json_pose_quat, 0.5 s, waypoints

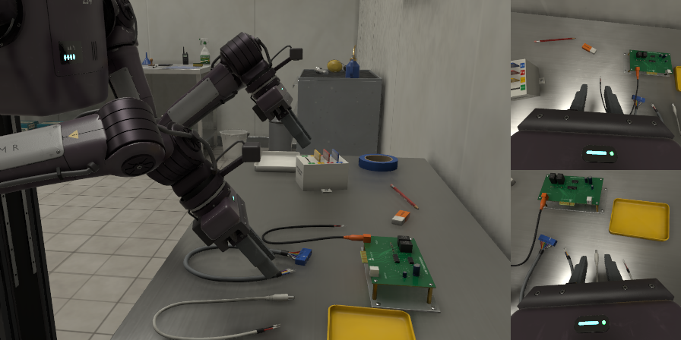R 530 -210 885, 59 17 -79, 29 -96 0, 32. L 547 111 999, 61 4 -79, 6 -100 0, 32. Camera 640 -813 1201, -20 94 -28, 98 20 0
{"right": {"position": [0.530, -0.210, 0.885], "rotation": [0.045, -0.935, -0.138, -0.324], "gripper": 0.032}, "left": {"position": [0.547, 0.111, 0.999], "rotation": [0.011, -0.946, -0.031, -0.322], "gripper": 0.032}}

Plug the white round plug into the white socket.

{"right": {"position": [0.536, -0.208, 0.871], "rotation": [0.040, -0.944, -0.121, -0.306]}, "left": {"position": [0.546, 0.110, 1.000], "rotation": [0.011, -0.946, -0.030, -0.323]}}
